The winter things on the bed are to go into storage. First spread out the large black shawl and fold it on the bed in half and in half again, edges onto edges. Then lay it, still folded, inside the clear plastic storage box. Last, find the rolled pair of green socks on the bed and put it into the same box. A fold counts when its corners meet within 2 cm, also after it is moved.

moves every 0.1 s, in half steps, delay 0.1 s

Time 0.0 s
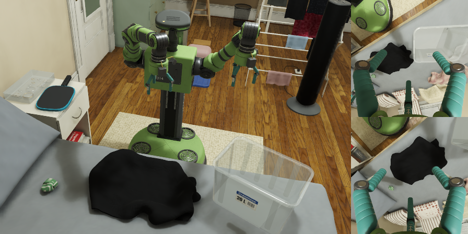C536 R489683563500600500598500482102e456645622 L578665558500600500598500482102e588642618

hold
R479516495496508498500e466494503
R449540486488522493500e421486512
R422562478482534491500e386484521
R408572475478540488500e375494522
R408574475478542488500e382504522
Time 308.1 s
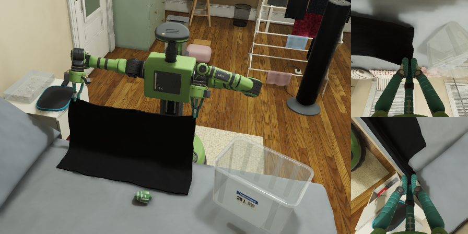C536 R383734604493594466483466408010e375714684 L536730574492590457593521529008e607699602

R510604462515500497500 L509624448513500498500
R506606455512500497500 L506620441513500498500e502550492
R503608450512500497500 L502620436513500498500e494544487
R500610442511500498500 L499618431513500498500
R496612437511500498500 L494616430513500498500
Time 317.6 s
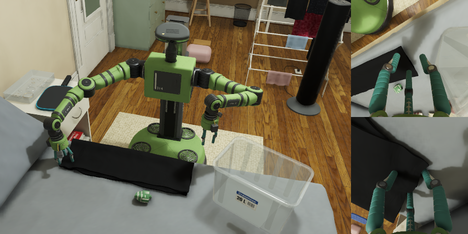C536 R373797562519598494436508423058e392724626 L554756566500600500598500482050e611710604

R529506493496502486490
R529504493496502491490
R529504493498500494490
R526504492499500496490
R518504495501500497490
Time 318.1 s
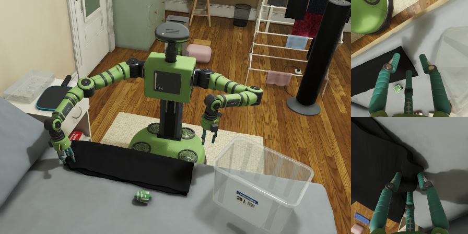C536 R378797561525597493437511423036e392725627 L554756566500600500598500482050e611710604

R511502498499500498490
R504504499500500500490
R502504499500500500490
R500506500500500500490
R500506500500500500490
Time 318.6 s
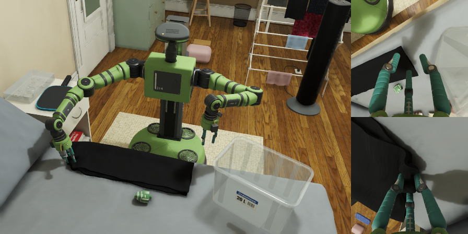C536 R379797561525596493437511423024e391724627 L554756566500600500598500482050e611710604

R500506500500500500490
R498506501501500502490
hold
hold
R521468495501500509500
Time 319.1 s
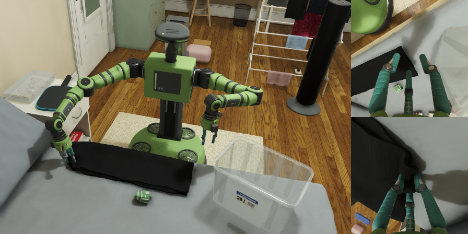C536 R379797561525596493437511423024e391724627 L554756566500600500598500482050e611710604

R545430491503500515500
R566396487501500519500
R573388487501500519500
R579396488500500517500
R588406484
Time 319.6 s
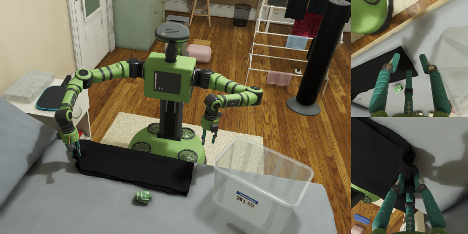C536 R391779558513599493436503423023e388712631 L554756566500600500598500482050e611710604

R599416482498500504500
R609424480496500498500
R615432481497500495500e523462480
R619434480496500493500e528460474
R619438480494500492500
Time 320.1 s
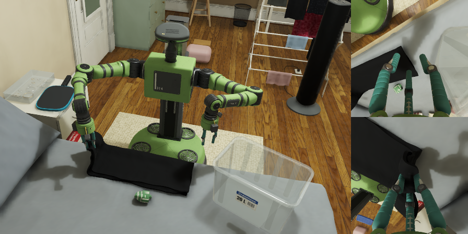C536 R414762554513599491436501423023e392703628 L553755566500600500598500482050e611710604

R621442479494500492500
R621456479493500490500
R622472478493500490500
R627494477493500490500
R630512475493500490500
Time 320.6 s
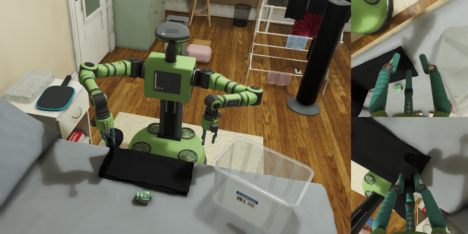C536 R440754549519597486436502423023e399699620 L554756566500600500598500482050e611710604

R631522477493500490500
R631526477492500488500
R630530478492500488500e558512456
R627536477492500488500e561510459
R622546478493500490500e566518458
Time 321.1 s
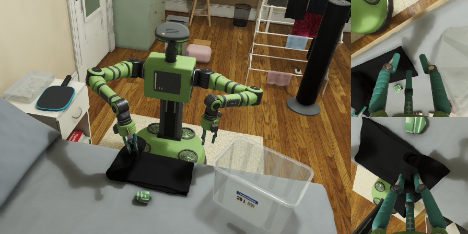C536 R468759544526595482436503423022e412701610 L554756566500600500598500482050e611710604

R618556478493500490500
R612568480493500490500
R608576481493500490500
R603578481494502492500
R599576482496502493500
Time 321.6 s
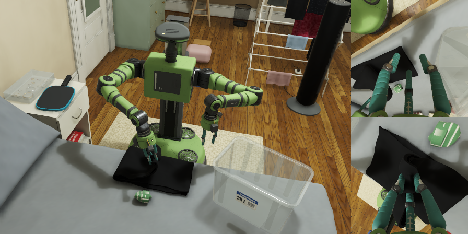C536 R492773539532592478436504423022e427709602 L554756566500600500598500482050e611710604

R590568483494500494500
R579560488
R561544490497500495500
R543532493
R524516493
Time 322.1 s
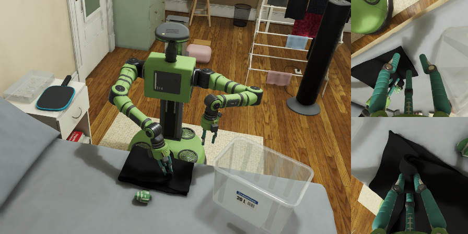C536 R508785537534591476436504423022e440717599 L554756566500600500598500482050e611710604

R511508498499500498500
hold
R500500500
R500500500499500498500
hold
